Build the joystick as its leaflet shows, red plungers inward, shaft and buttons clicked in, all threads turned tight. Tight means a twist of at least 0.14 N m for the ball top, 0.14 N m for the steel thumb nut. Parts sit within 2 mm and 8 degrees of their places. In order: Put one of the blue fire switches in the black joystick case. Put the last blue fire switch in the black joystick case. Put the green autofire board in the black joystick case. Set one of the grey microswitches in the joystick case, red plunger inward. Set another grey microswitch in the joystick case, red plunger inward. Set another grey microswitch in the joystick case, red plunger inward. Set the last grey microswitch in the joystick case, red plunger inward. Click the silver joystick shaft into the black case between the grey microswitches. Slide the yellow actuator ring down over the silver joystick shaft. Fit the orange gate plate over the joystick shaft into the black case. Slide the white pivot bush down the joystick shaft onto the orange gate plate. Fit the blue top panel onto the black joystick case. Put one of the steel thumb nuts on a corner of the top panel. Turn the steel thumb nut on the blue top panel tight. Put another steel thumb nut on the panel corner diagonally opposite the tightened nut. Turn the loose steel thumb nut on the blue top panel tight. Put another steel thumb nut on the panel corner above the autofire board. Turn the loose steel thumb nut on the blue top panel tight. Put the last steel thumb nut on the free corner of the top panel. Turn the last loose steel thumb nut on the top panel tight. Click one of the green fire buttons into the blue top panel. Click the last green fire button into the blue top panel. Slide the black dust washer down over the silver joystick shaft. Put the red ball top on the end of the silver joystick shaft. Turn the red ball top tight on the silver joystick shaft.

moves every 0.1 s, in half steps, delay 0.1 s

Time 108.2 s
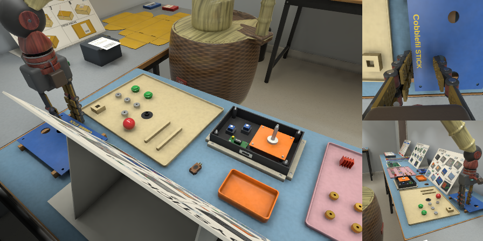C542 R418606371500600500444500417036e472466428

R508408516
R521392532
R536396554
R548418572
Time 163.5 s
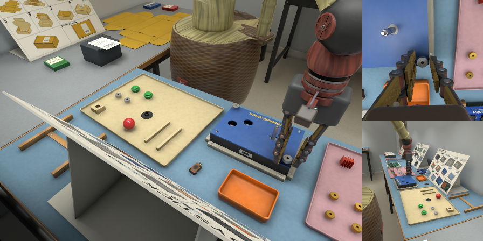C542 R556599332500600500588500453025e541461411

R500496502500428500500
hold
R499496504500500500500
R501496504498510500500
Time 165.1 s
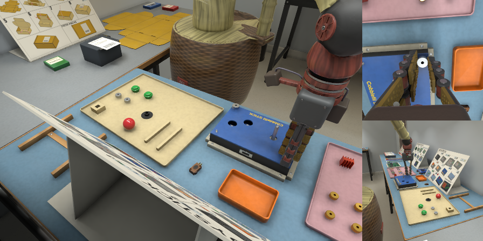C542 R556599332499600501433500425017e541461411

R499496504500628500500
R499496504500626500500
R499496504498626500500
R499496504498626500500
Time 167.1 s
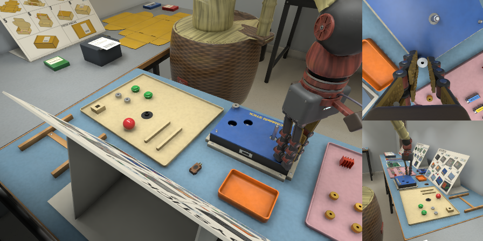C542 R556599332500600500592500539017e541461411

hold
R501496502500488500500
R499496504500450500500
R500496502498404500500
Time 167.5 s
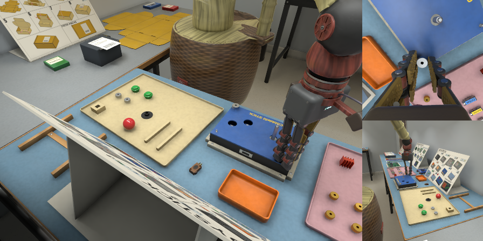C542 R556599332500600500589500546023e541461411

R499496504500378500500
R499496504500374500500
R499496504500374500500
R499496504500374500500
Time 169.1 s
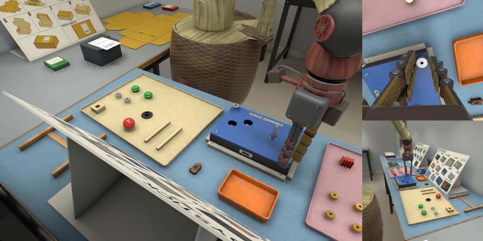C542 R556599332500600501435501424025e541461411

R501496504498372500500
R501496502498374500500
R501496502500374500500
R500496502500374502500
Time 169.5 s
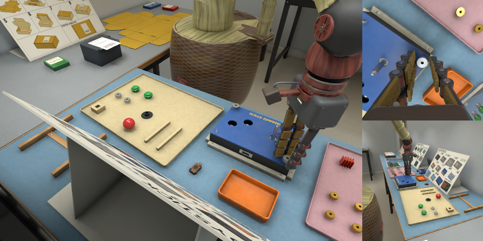C542 R556599332500600500518500402025e541461411

R501496502500372500500
R501496504498372500500
R501496504498374500500
R499496504500384500485
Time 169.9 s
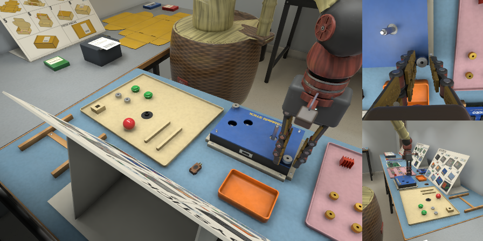C542 R556599332500600500589500454025e541461411

R501496502500428500500
R500496502500476500500
hold
R499496504500510500500
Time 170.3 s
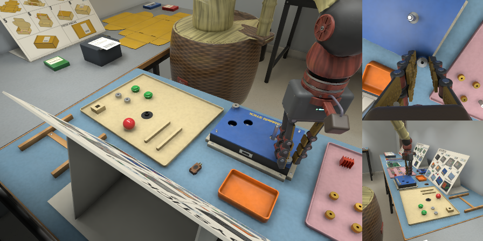C542 R556599332500600500600500494019e541461411

R499496504500550500500
R500496502500596500500
R500496502500622500500
R500496502500626500500
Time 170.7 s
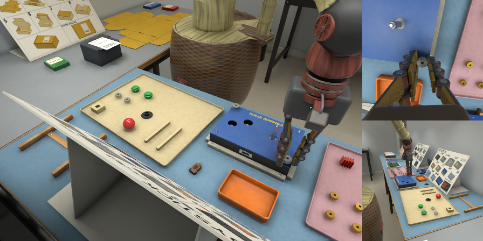C542 R556599332500600500587500451017e541461411

R500496502500626500500
R499496504500628500500
R499496504500628500500
R500496502500626500500
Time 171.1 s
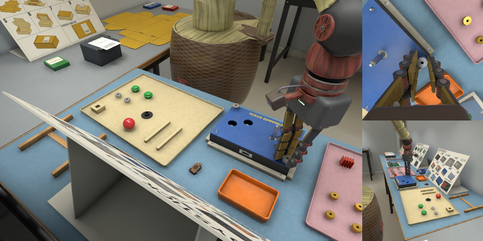C542 R556599332500600500516500401017e541461411

R500496502500626500500
R500496502500626500500
R500496502500628500500
R501496502500628500500
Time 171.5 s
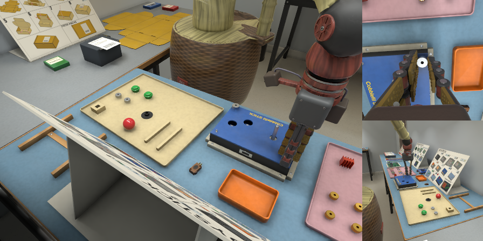C542 R556599332499600501434500425017e541461411

R501496502500626500500
R501496502498626500500
R500498502498628500500
R500498502498628500500
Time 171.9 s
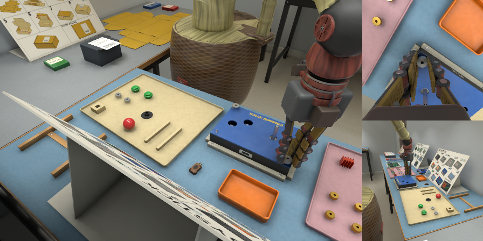C542 R556599332500600501400500505017e541461411

R500498502500626500500
R501498502498626500500
R501498502498626500500
R501498502498628500500
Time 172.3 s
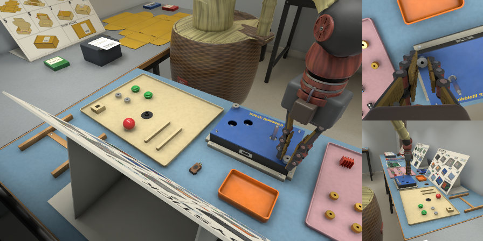C542 R556599332500600501442499581017e541461411

R500498502499628498500
R500498502498626500500
R500498502500626500500
R500498502500626500500
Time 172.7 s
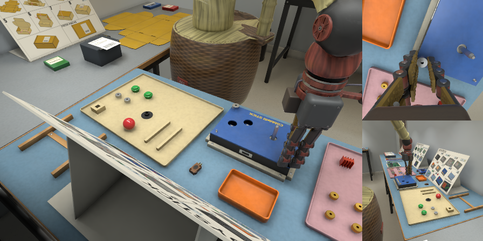C542 R556599332500600500527500596017e541461411

R500498502500628500500
R500498502500618500500
R500498502500576500500
R499498504500532500500
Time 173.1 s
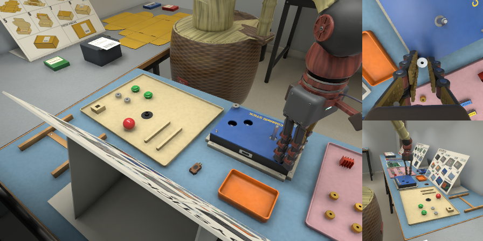C542 R556599332500600500591500541017e541461411

hold
hold
R501498504500494500510
R501498504500492500508
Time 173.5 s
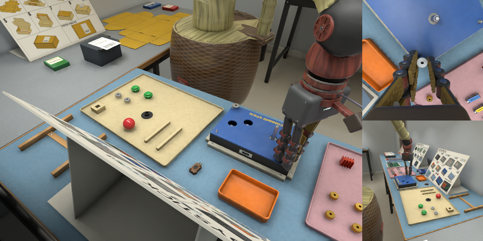C542 R556599332500600500593500538017e541461411

hold
R501498504500490500500
R499496504500448500500
R500494502498404500500
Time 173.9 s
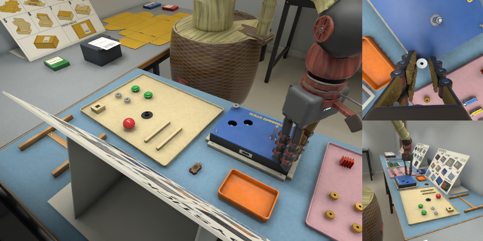C542 R556599332500600500589500546025e541461411

R499494504498380500500
R499496504500374500500
R499496504500372500500
R500498502500372500500
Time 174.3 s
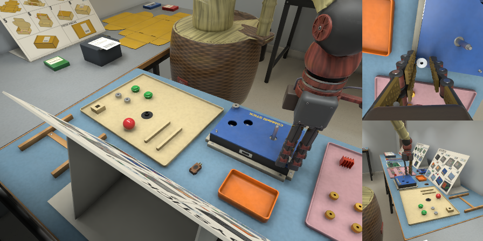C542 R556599332500600500525500597025e541461411

R499496504500374500500
R499496504500374500500
R500496502498374500500
R500496502498374500500
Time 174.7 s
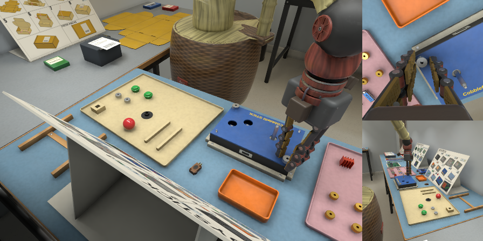C542 R556599332501600501440500580025e541461411

R498496501500372500500
R498496501500372502500
R500498502500374502500
R501496504500374500500
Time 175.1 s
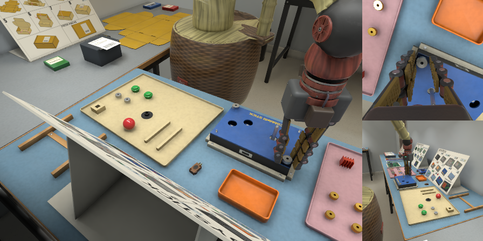C542 R555599332500600501400500492025e541461411

R501496502500374500500
R500496502500374500500
R500496502500374500500
R500496502500372500500
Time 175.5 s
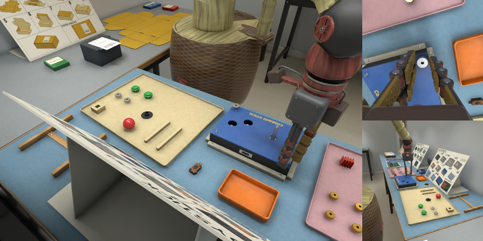C542 R556599332500600501435500424025e541461411

R501496502498372500500
R501496502498374500500
R501496502500374500500
R501496502500374500500
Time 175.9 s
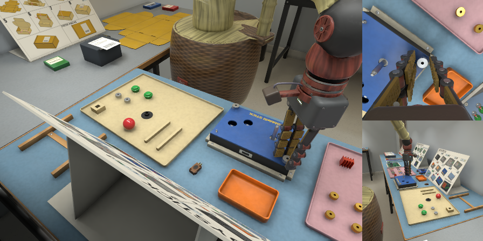C542 R556599332500600500529500404025e541461411

R501496502500374500500
R501496504498374500500
R501496504498372500500
R499496504500382500485
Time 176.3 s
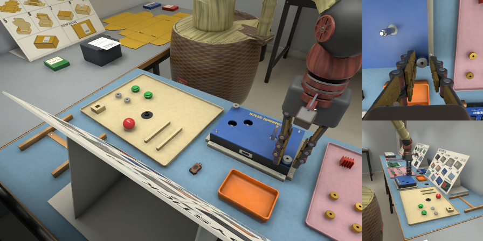C542 R556599332500600500588500453025e541461411

R500496502500428502500
R500496502500476500500
hold
R499496504500510500500
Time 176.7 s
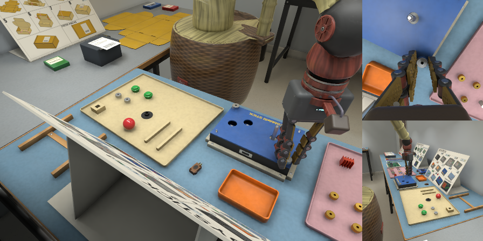C542 R556599332500600500600500494018e541461411

R500496502498552500500
R500496502498596500500
R500496502500622500500
R500496502500626500500
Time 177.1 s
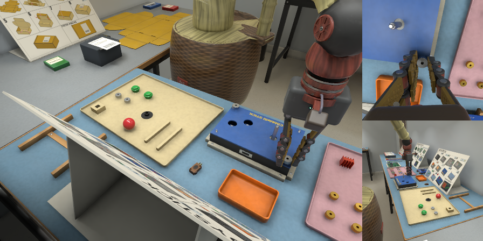C542 R556599332500600500587500451017e541461411

R500496502500626500500
R499496504500626500500
R499496504500628500500
R499496504500628500500
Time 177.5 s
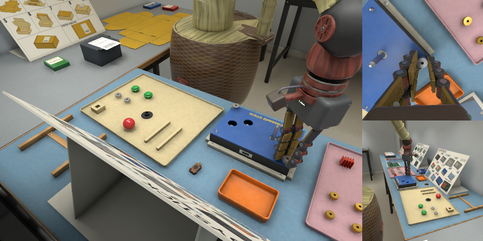C542 R556599332499600500517500401017e541461411

R499496504500626498500
R499496504500626498500
R499496504500626500500
R499496504500628500500
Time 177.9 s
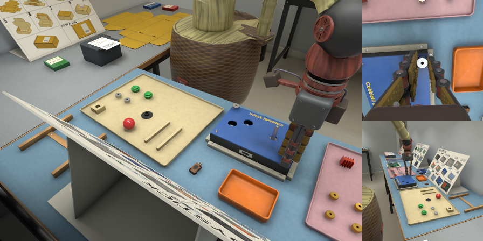C542 R556599332500600500433500425017e541461411

R499496504500628500500
R501496504500626500500
R501496504500626500500
R501498504500626498500
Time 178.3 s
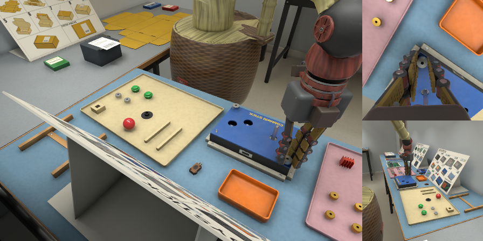C542 R556599332500600501400500505017e541461411

R501498504500628498500
R501498504500628500500
R501498504500626500500
R501498504500626500500
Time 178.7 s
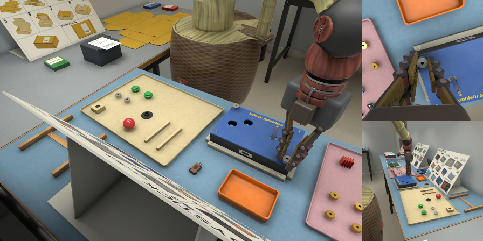C542 R556599332500600501442500582017e541461411

R501498504500626500500
R501498504500628500500
R501498502500628500500
R501498502500626500500
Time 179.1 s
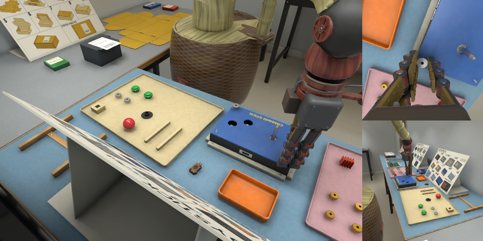C542 R556599332500600500528500596017e541461411

R501498502500626500500
R501498502500618500500
R501498502500576500500
R501498502498532500500
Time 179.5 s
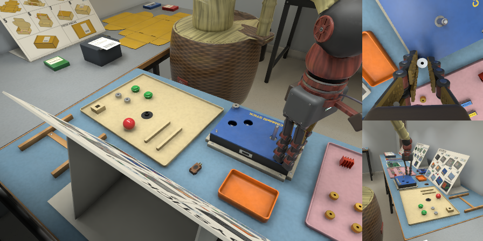C542 R556599332500600500590500544017e541461411

hold
R499498504500500500500
hold
hold
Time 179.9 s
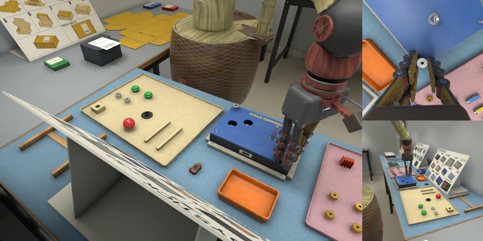C542 R556599332500600500593500538017e541461411

R501498502500494500510
R501496502500492500508
hold
R501496504500488500500
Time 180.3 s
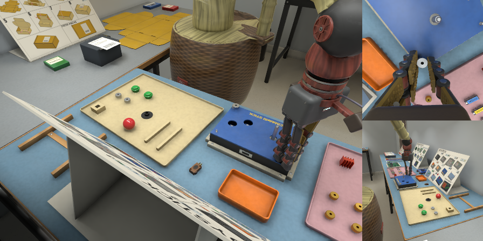C542 R556599332500600500591500540017e541461411

R501496504500448500500
R499496504500404500500
R498496501500380500500
R497496503500374500500
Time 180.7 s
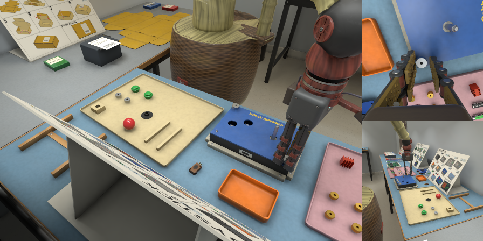C542 R556600332500600500565500576025e541461411

R499496504500372500500
R499496504500372500500
R500496502498374500500
R500496502498374500500
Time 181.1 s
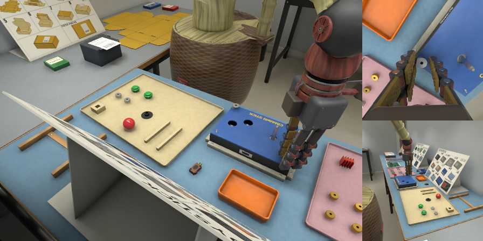C542 R556600332500600500481500598025e541461411

R499496504500374500500
R499496504500372500500
R500496502500372500500
R498496501500374502500
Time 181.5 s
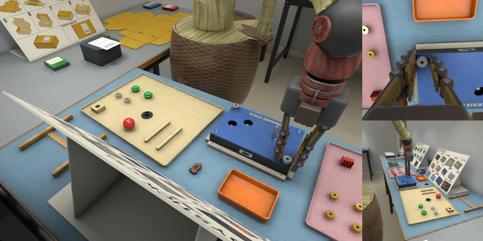C542 R556600332501600501411500546025e541461411

R500496502500374502500
R500496502500374500500
R500496502500374500500
R500496502500380500500
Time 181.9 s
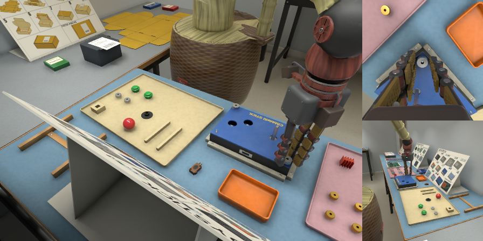C542 R556599332500600501408500460025e541462411

R501496502500412500500
R501496502500452500485
R500496502498486500500
R499496504498502500500
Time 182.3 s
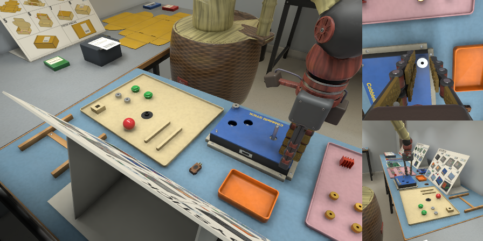C542 R556599332500600501442501419025e541462411

hold
R499498504500510500500
R501498502500550500500
R501498502500596500500
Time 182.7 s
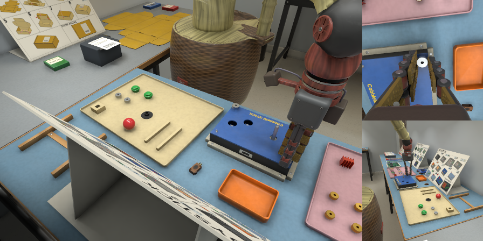C542 R555599332500600500436500423018e541461411

R500498502500622500500
R499498504500626500500
R499498504500628498500
R499498504500628498500
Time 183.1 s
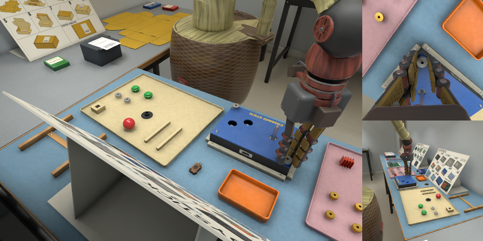C542 R556599332500600501400500496017e541461411

R500498502500626500500
R500496502500626500500
R500496502500628500500
R500496502500628500500
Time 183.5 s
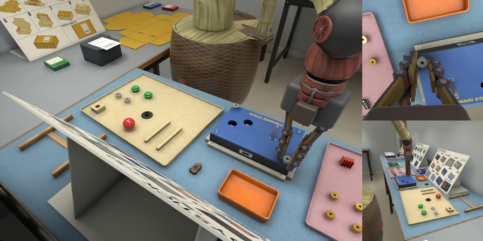C542 R556599332500600501435500576017e541461411

R501496504500626500500
R501496504498626500500
R501496504500628500500
R501496504500628500500
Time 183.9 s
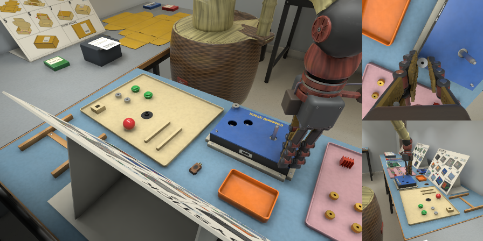C542 R556599332501600500517500598017e541461411

R501496504500620500500
R499496504500604500500
R501496502500564500500
R501496502500526500500
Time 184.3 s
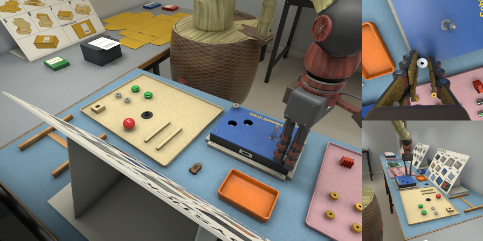C542 R556599332500600500583500556017e541461411

R501496504500506500500
hold
R501496504500504500500
R501496504500516500500
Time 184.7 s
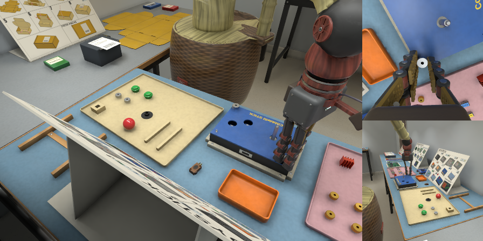C542 R556599332500600500584500554017e541461411

R501496504500526500500
R501496504500522500500
hold
hold
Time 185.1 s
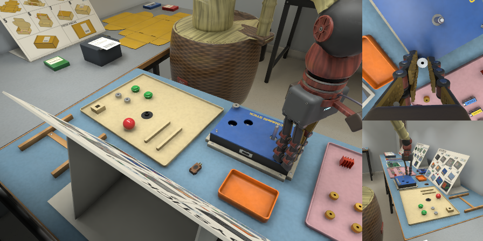C542 R556599332500600500590500543017e541461411

R501496502500502500510
R501496502500500500508
hold
hold
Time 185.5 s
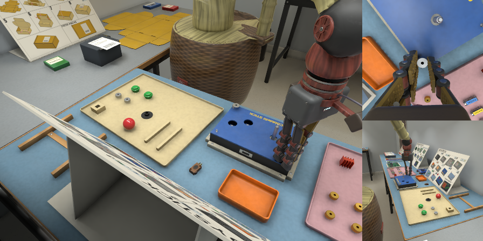C542 R556599332500600500591500542018e541461411

hold
hold
hold
hold
R497474505500498500500
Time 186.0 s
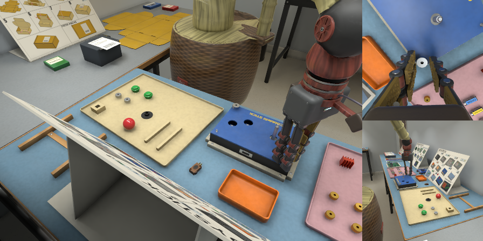C542 R556599332500600500591500542025e541461411

R491450510500494500500
R472426520500480500500
R450422537500462500506
R423436553500444500500
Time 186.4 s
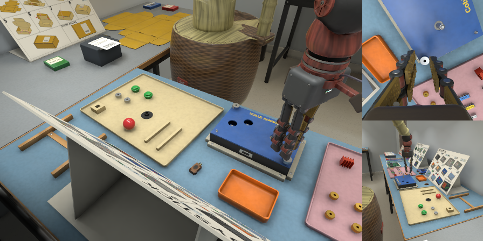C542 R552590334500600500586500551025e539456416

R408460564500430500500
R398484570502424500500
R398494570501422502500
R398498572501422502500
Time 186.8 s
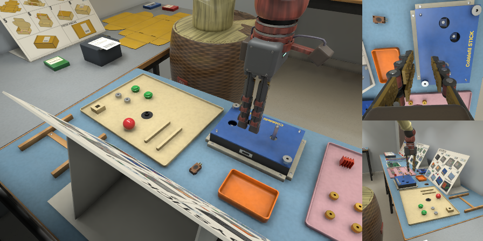C542 R534583347501600499552500585031e531447428

R398498572500420502500
R395498573501420502500
R396496571501420502500
R396498571501422502500
